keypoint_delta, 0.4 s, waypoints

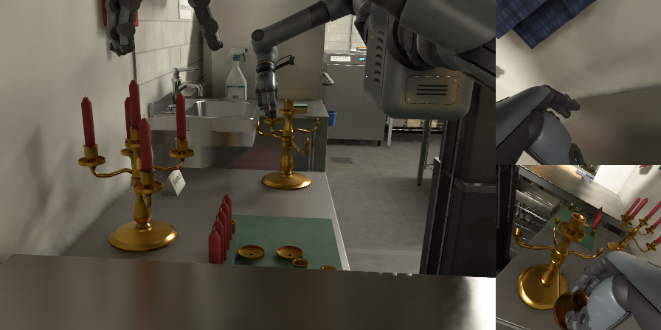R 85 277 1490, 15 99 -4, -23 0 -97, 20, tips 16 29 123, 25 65 124, 6 66 125, -14 43 56. L -93 19 555, 0 100 0, 86 0 51, 96, tips 17 13 122, 29 -106 123, 6 -107 125, -18 -107 121. Base. Camera 1280, 0 30 95, 100 -1 0

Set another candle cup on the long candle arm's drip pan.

R510501512494501450468501502t502513497i500494499m500492497r500500500 L499500500 B500500500
